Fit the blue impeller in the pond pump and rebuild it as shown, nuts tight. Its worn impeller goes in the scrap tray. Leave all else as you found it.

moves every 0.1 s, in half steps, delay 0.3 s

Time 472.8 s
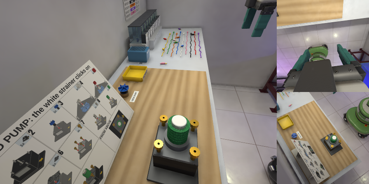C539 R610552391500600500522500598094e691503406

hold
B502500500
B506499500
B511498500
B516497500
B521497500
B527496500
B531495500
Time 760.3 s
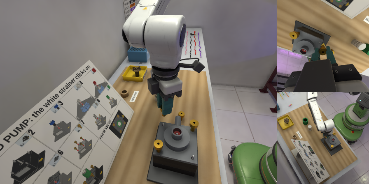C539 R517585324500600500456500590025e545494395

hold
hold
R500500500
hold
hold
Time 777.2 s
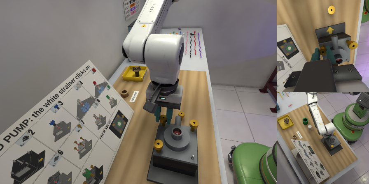C539 R517593323500600500590500457025e542500393

R502500501500616500500
R502500501500614500500
R502500501500614500500
R502500501500614500500
R500500500500616500500
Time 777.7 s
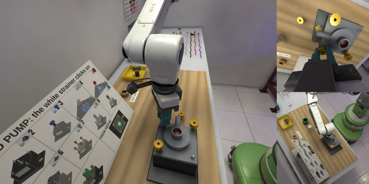C539 R516593323500600500499500400025e542500393

R500500500500616500500
R500500500500614500500
R500500500500590500500
R500500500500546500500
hold
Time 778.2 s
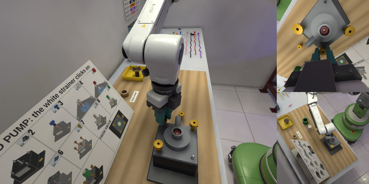C539 R517593323500600500418500442025e542500393

hold
R500500500500500500510
R500500500500500500508
hold
hold
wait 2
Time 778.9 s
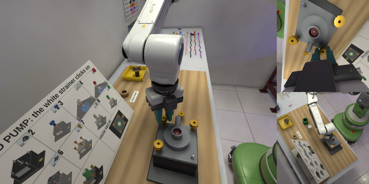C539 R517593323500600500405500469025e542500393

R502500501500492500500
R502500501500454500500
R500498500500412500500
R500498500500390500500
R501500498500386500500
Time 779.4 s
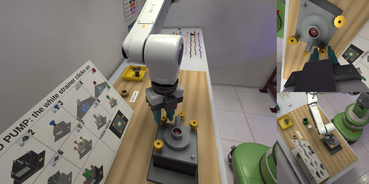C539 R517593323500600500407500464033e542500393

R501500498500386500500
R500500500500384500500
R500498500500384500500
R500498500500386500500
R500500500500386500500
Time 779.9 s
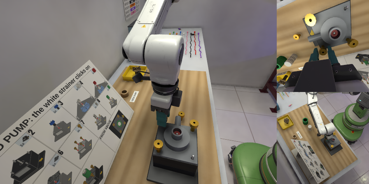C539 R517593323500600500479500402033e542500393

R500500500500386500500
R500500500500384500500
R500498500500384500500
R502500501500386500500
R502500501500386500500
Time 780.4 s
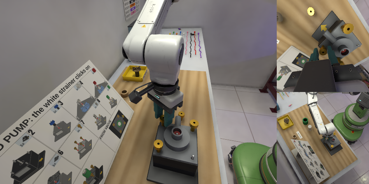C539 R516593323500600500574500432033e542500393

R500500500500386500500
R500498500501384498500
R500498500501384498500
R500500500500386500500
R500500500500386500500
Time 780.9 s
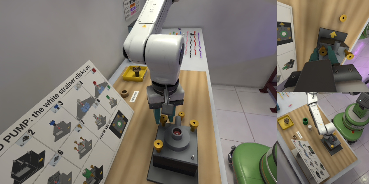C539 R517593323500600500595500530033e542500393

R500500500500386500500
R500498500500384500500
R502498501500384500500
R502500501500386500500
R500500500500394500500
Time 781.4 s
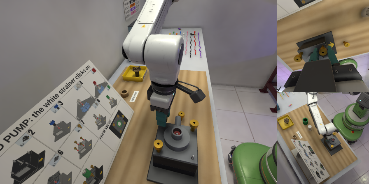C539 R516593323500600500522500597033e542500393

R500500500500432500500
R501498498500472500500
hold
R500500500500500500479
hold
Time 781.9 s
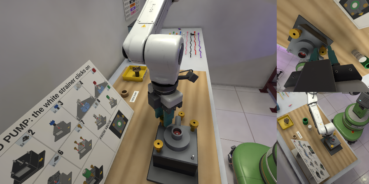C539 R517593323500600500444500583033e542500393

hold
hold
hold
hold
R500498500500508500500
R500498500500548500500
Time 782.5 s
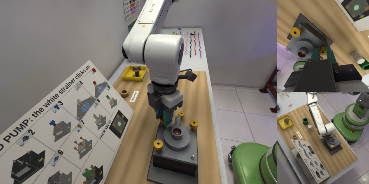C539 R517593323500600500443500582025e542500393

R500498500500588500500
R500498500500610500500
R500498500500614500500
R500498500500616500500
R500498500500616500500
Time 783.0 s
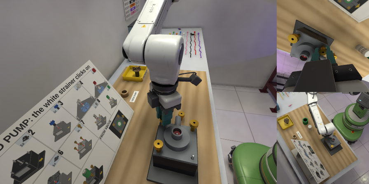C539 R517593323500600500482500598024e542500393

R500498500500614500500
R500498500500614500500
R500498500500614500500
R500498500500616500500
R500498500500616500500
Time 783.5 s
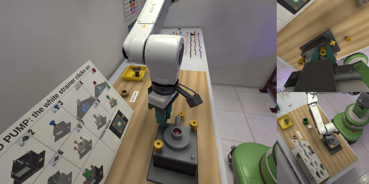C539 R517594323500600500576500565024e542500393

R500498500500614500500
R500498500500614500500
R500498500500616500500
R500498500500616500500
R500498500500614500500
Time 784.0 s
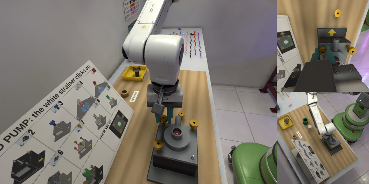C539 R517594323500600500595500468024e542500393

R500498500500614500500
R500498500500616500500
R500498500500616500500
R500498500500614500500
R500498500500614500500
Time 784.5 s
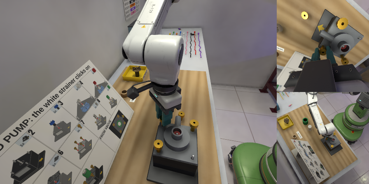C539 R517594323500600500520500402024e542500393

R500498500500612500500
R500498500500594500500
R500498500500570500500
R500498500500540500500
hold
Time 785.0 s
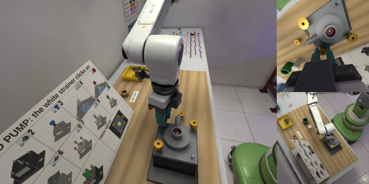C539 R517594323500600500428500431025e542500393

hold
hold
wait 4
R501498498500544500500
R501498498500580500500
R500498500500564500500
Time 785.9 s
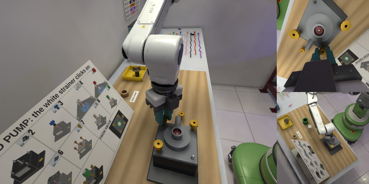C539 R517594323500600500413500450024e542500393

R500498500
hold
hold
R500498500500504500516
hold
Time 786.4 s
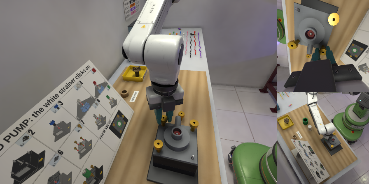C539 R517594323500600500401500485023e542500393

hold
hold
hold
hold
hold
hold
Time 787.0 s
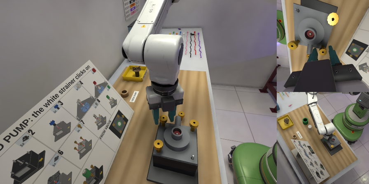C539 R517593323500600500401500487039e542500393

R500482500
R502464501500496500500
R508458507500470500500
R517466519500438500500
R529480532500414500500
R539494539500400500500
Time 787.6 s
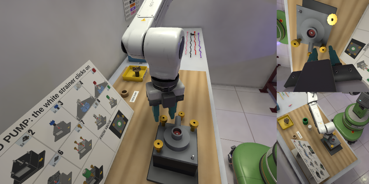C539 R517588323500600500402500479039e544497395

R544508543500392500500
R545516546500390500500
R543524545500392500500
R540530542500392500500
R538536537500392500500
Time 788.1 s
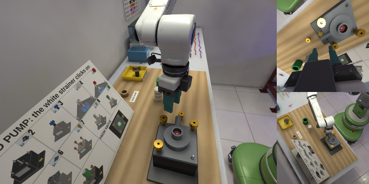C539 R527587333500600500455500411039e553494404

R535542534500392500500
R528548529500392500500e511508510
R523552525500392500500
R517554517500394500500
R511554510500406500500
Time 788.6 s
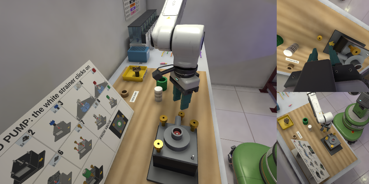C539 R536597343500600500549500413039e559497410

R505542504500442500500
R501526503500478500500
R500510500
hold
hold
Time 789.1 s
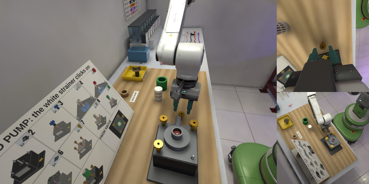C539 R539609345500600500592500460039e558501410

hold
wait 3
R502512501
R502526501
R502532501
R500528500
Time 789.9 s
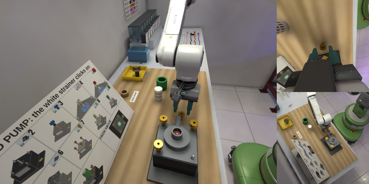C539 R539610345500600500592500460039e557502409

R500516500
R500506500
hold
R500500500500500500472
R500498500
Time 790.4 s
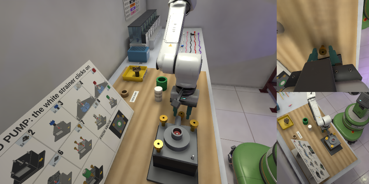C539 R539616345500600500592500460039e556507409

hold
hold
hold
hold
hold
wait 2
